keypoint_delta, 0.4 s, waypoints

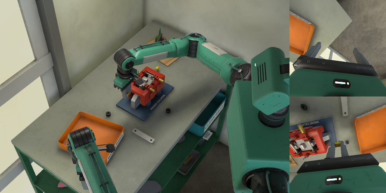R -83 1246 1136, 0 100 0, -58 0 -81, 19. L -207 1213 709, 0 100 0, -6 0 -100, 110. Base. Camera 1415, 0 74 67, 100 0 0

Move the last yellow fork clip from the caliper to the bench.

R468583477487500485508500515 L500500500500500501500500501 B500500500
